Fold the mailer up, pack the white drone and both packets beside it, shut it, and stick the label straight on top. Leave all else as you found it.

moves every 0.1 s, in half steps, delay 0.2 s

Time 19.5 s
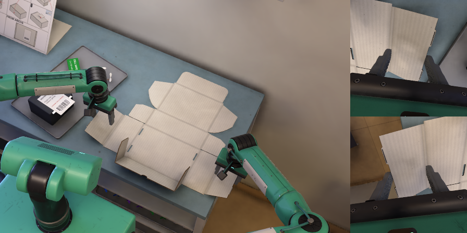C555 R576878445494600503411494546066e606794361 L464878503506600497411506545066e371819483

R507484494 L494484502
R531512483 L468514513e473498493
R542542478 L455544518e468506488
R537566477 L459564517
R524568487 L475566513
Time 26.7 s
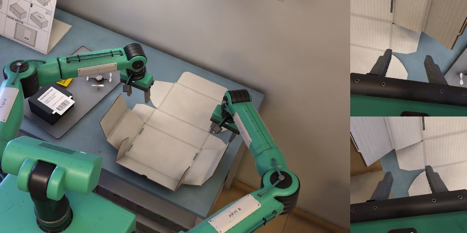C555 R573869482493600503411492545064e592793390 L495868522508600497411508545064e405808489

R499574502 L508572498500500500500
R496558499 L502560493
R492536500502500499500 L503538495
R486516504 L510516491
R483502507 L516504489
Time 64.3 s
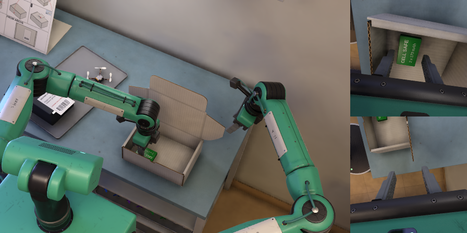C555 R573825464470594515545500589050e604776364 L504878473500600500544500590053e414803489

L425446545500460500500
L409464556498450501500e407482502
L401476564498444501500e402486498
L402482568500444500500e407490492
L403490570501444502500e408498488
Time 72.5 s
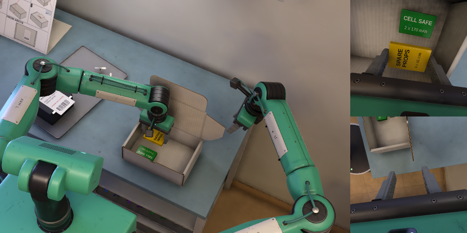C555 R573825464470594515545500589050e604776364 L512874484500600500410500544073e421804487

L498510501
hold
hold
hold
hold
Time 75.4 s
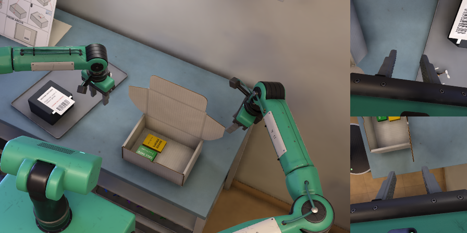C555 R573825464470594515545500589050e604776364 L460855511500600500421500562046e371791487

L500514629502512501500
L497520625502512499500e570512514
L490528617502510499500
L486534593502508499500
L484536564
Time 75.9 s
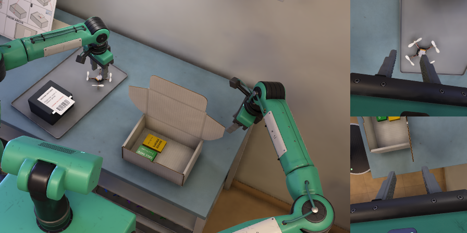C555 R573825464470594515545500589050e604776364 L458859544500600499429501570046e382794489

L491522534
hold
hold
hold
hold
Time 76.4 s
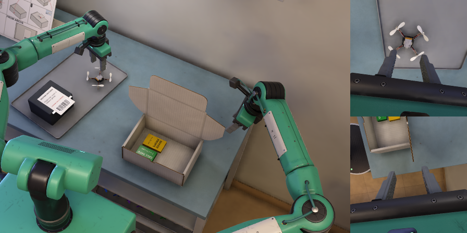C555 R573825464470594515545500589050e604776364 L455865556500600499431501572046e391798490

hold
L501498498
L503498497
L501498498
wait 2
L496536495
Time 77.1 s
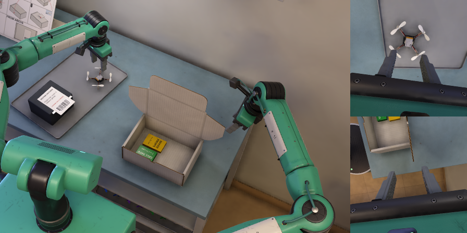C555 R573825464470594515545500589050e604776364 L456865556500600500430500572046e391798490

L496574493
L496596493e520546497
L497588497502498499500e522540498
L499560496
L497528497
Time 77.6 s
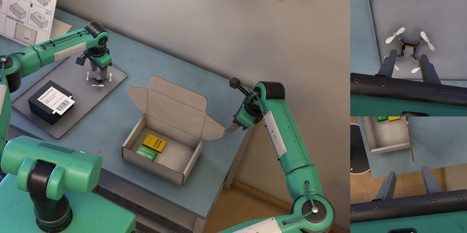C555 R573825464470594515545500589050e604776364 L456877555500600500430500572046e392804489

hold
L499500496
L499498498500500500496
hold
hold
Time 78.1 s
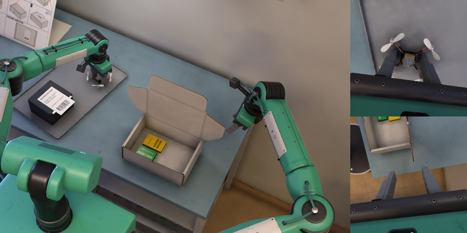C555 R573825464470594515545500589050e604777364 L455886555500600501430500571046e393808489

L499498496500500500496
hold
L499498498500500500496
hold
L499498498500500500496
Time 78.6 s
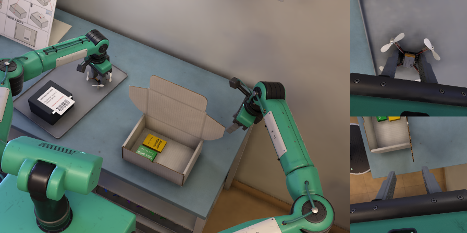C555 R573825464470594515545500589050e604777364 L455886555500600500430500571038e393808489

hold
L497498497500500500496
hold
hold
L499498498
hold
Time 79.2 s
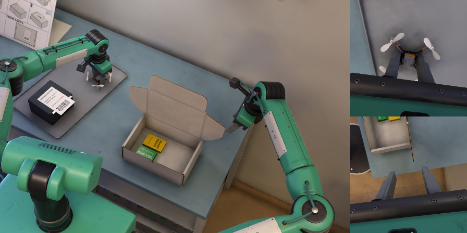C555 R573825464470594515545500589050e604777364 L455886555500600500430500571030e393808489

hold
L499468498
L499436496
L503402487
L504392470500498500500e476448502
L508396446500496500500e469448502
L509418421500492500500e458458497
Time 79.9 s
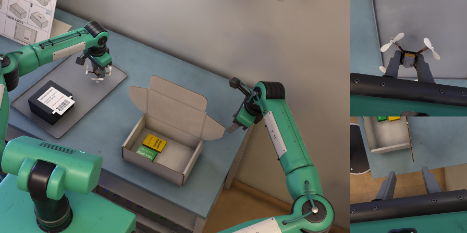C555 R573825464470594515545500589050e604777364 L456872554500600501430500571030e390803489

Re498500507 L507448395498490501500
L502470379498488501500
L500484371498486501500
L499492368498486501500
L507494372498486499500
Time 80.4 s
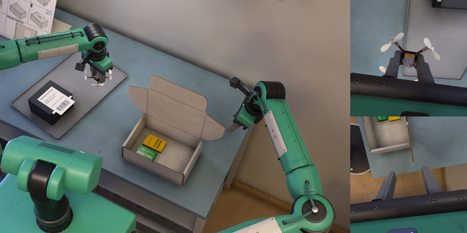C555 R573825464470594515545500589050e604776364 L458856530500600501424499565030e377792488

L519496379498486499500
L548500394498486501500
L577502409498486501500
L601504421498486501500e598502523
L609506429500488500500e611498519
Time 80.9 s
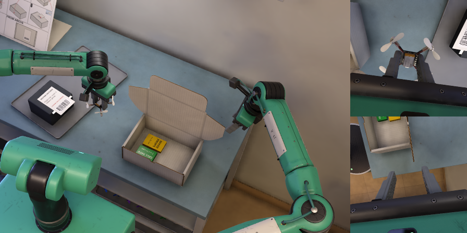C555 R573825464470594515545500589050e604776364 L465855500500600501416499555030e371792487

L615504435500490500500
L616506439499492498500
L617506443
L616506448501498498500e624506491
L617506450501498498500
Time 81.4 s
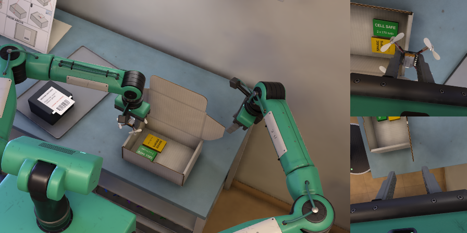C555 R573825464470594515545500589050e604776364 L494857483499600500412499547030e399793490

L615508450499498498500
L603520453500498500500
L585538462
L552566478501498498500e562536475
L522592490e533546483
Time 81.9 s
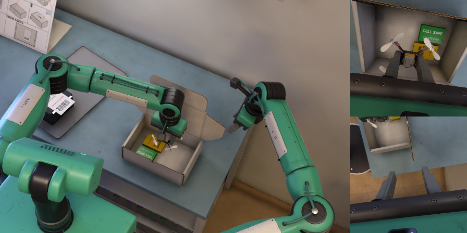C555 R573825464470594515545500589050e604777364 L524861470499600500411499545030e431796485

L503600497
L498594499
L496562501
L496534501500500500514
hold
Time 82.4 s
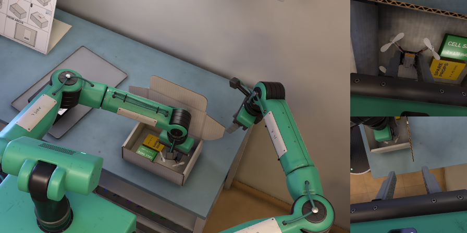C555 R573825464470594515545500589050e604776364 L529884468500600500410500544030e440808481

L498502499
hold
hold
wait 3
L494496500
hold
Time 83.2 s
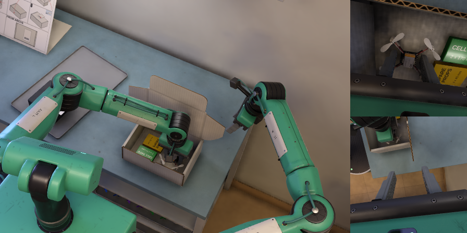C555 R573825464470594515545500589050e604776364 L529887468500600500410499544044e440811480

hold
L498498501
hold
L498492499
L498468499
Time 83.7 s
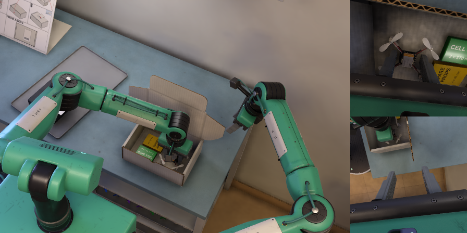C555 R573825464470594515545500589050e604776364 L529887469500600500410499544044e439811480

L498436499
L496402499500502500500e496446509
L494382500500506500506e492434510
L489376499502516499500e490434509
Re499504504 L482384496502530501500e489438507
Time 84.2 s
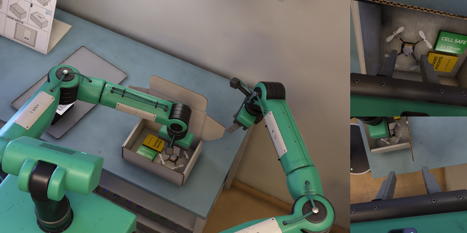C555 R573825464470594515545500589050e604776364 L529872469500600501411500545044e438804482

L477394498505544503500e487438506
R498500499500500500500 L472402497505552503510
L475406501505556503500
L478412504505558503500
L481422507505558503500
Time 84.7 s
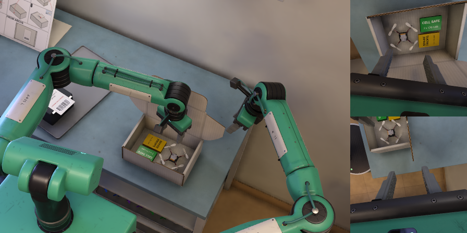C555 R573825464470594515545500589050e604777364 L525846468500600504428497569060e434787484

L485428512504556501500
L487432514504556501500e487464499
R496500499 L487432514507558502500
R493512504 L487432514507558502500
R490526509500498500490 L488434518507558502510
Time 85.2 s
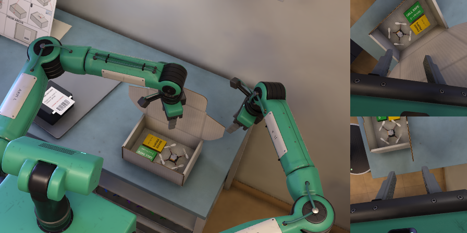C555 R573825464470594515545500589050e604777364 L520824471501600508477492597060e429777484

R487536512 L493432527505556503500
R485542512 L495436536505556503500
R483544513 L501444549504550501500
R482544511 L506462559504542501490e499486496
R484540511502500499500 L508498560504528501500
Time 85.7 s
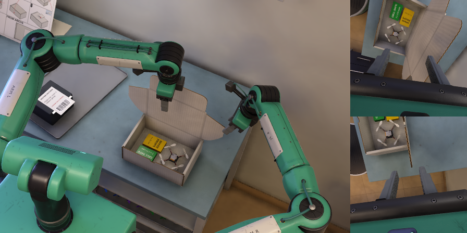C555 R571832467469594515544500590040e603780367 L519808477504599512523488596070e426769484

R485538506 L508534554502514499481
R487530506e495510514 L508568537
R488524503500500500460e495508514 L505578519500500500460
R492510502e496502509 L500554506502500499460
Re498506507 L498518499502500499470
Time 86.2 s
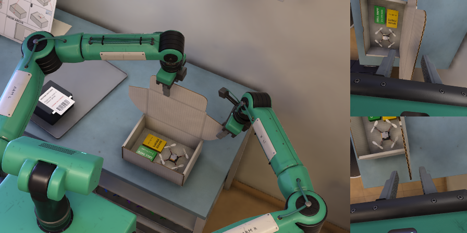C555 R568844469469594516544500590040e603784370 L522813491506599512544487589041e427772484

hold
hold
R498498499
hold
hold
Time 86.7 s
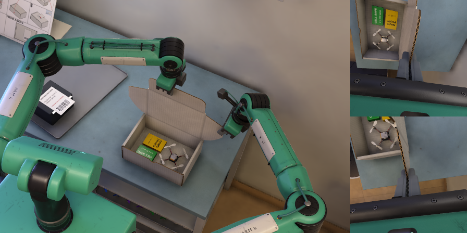C555 R567845470469594516544499590002e603785370 L522818491506599513544486589002e427775485

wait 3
R494496500
hold
hold
L498498499
hold
L498500499503500497500
L496500495512500492500
L493500489525500487500
L491502484536500482500
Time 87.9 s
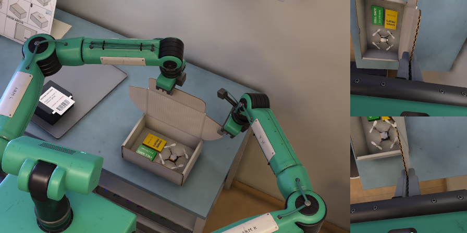C555 R567845470469594516545499590002e603784370 L522818491506599513544486589002e426775485

L489504484544502478500
L489508484548502477500
L489510484548500477500
L491512484548500477500e492494500
L492512486548500477500
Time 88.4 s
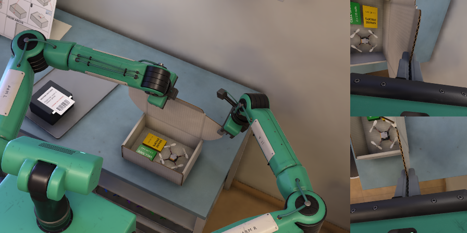C555 R567845470470594516544499590002e603784370 L520820488524585547538447576002e418774487

L492514486548500477500
L492516488548500477500
L493518489546500477500
L495518491546500479500
L496520493546500479500e536526496
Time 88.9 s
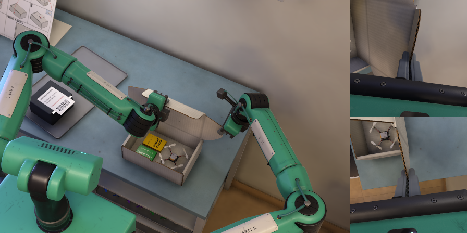C555 R567845470470594516544499590002e603784371 L518823485538550578522414545002e418774487

L496520495546500477500e544528492
L497520497546500477500
L498520499546500477500
L498520501546500479500
L500520500544500480500e529568494
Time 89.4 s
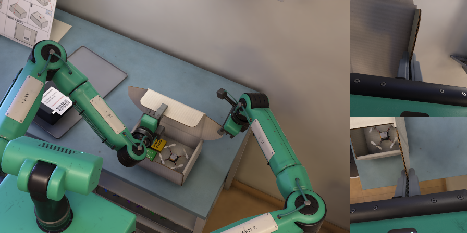C555 R567845470470594516544499590002e603784371 L518827484544505589502400505002e428781485

Re498502507 L500516500536500482500e512576497
L498512501529500486538e505566496
L498508499e501538498
L498504499504500499500
hold
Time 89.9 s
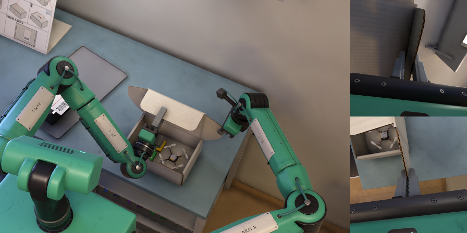C555 R567845470470594516544499590002e602784371 L518832484542468585485405471025e434796484

L496498499498500501520
L489496499489498505500e475510509
L484490500478498510500e454516515
L471484506465500518500
L459478511456500522500
